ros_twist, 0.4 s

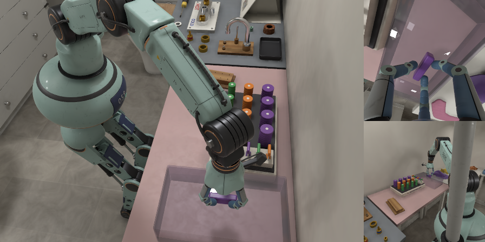R 484 -422 108, -1 0 -100, 2 -100 0, 34, tips 0 -25 146, 22 13 147, -21 13 147. Base. Camera 499 -810 814, -17 65 -74, 98 18 -7

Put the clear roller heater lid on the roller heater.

twist: {linear: {x: 0.001, y: -0.002, z: -0.025}, angular: {x: 0.00, y: 0.00, z: 0.00}}
gripper: {position: 0.015}
thumb: {thumb_x: 0.000, thumb_y: 0.016, thumb_z: -0.008}
index: {index_x: -0.017, index_y: -0.012, index_z: -0.011}
middle: {middle_x: 0.019, middle_y: -0.013, middle_z: -0.013}
cmd_vel: {linear: {x: 0.000, y: 0.000}, angular: {z: 0.000}}
